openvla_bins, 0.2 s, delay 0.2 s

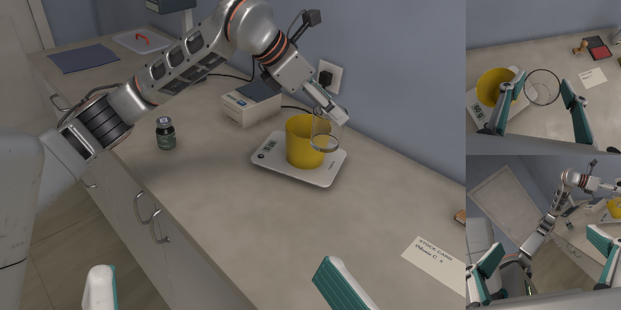R -2 74 226, -36 -51 78, 88 10 47, 144. L 199 -98 732, 69 47 55, 21 60 -77, 68. Camera 1520, -1 -79 -61

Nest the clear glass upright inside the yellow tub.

128 128 128 128 128 128 255 126 113 150 126 122 124 102
